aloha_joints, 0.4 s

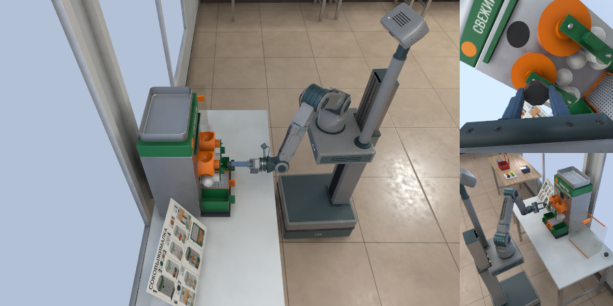R joints -49 48 -5 111 53 -73 39, 612 314 316, 100 -7 -2, -6 -60 -80, 40. Torso joints 598. Base. Camera 662 1308 1547, -2 -65 -76, -100 4 -1
[-0.855, 0.838, -0.085, 1.944, 0.920, -1.272, 0.678, 0.36, 0.598, 0.000, 0.000, 0.000]

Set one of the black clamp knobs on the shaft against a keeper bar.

[-0.856, 0.841, -0.093, 1.943, 0.895, -1.281, 0.679, 0.00, 0.598, 0.000, 0.000, 0.000]
